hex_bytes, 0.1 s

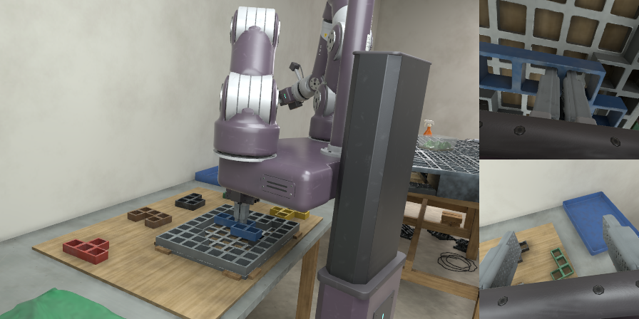R 125 75 1345, -58 39 71, 72 -17 68, 94. L 35 426 1075, 0 100 0, 87 0 -49, 8. Base. Camera 496, 2 21 98, 100 -8 0

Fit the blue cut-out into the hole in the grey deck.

8008008008008008000008007F8817800800800FFF800800800
